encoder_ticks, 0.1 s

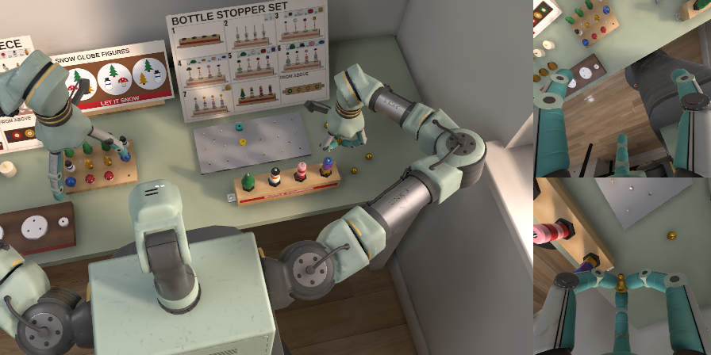R joints 109 70 -119 105 -115 92 -112, 434 -431 111, 1 0 -100, 46 -89 0, 13, tips 0 -15 132, 12 7 132, -13 7 131. L joints 119 38 -78 117 -103 131 -51, 351 152 376, 0 0 -100, 0 -100 0, 142, tips 0 82 147, 71 -41 147, -71 -41 147. Torso joints 349. Base. Camera -248 -54 1315, 45 -13 -88, -22 -98 3
3288,2850,695,3246,744,3098,773,13,0,-15,132,12,7,132,-13,7,131,3407,2476,1157,3379,881,3539,1462,142,0,82,147,71,-41,147,-71,-41,147,349,0,0,2048

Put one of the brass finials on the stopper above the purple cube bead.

3333,2862,674,3314,742,3124,461,0,0,-12,130,6,3,128,-8,3,128,3402,2477,1157,3384,880,3536,1467,142,0,82,147,71,-41,147,-71,-41,147,352,0,0,2048
